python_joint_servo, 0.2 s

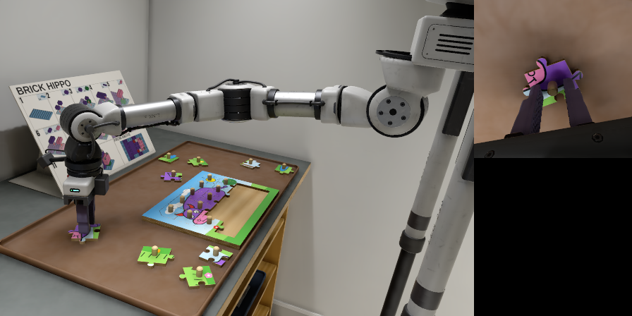R joints 9 81 -90 70 -99 87 37, 798 279 33, 0 -1 -100, 42 -91 1, 27. Torso joints 617. Base. Camera 273 839 482, 32 -88 -35, -92 -37 10
arm.servo_j([0.149, 1.417, -1.578, 1.224, -1.720, 1.523, 0.647])
arm.gripper.move(0.027)
torso.move(0.617)
base.move(0.000, 0.000, 0.000)

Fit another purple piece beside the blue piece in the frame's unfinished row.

arm.servo_j([0.149, 1.413, -1.581, 1.223, -1.724, 1.516, 0.647])
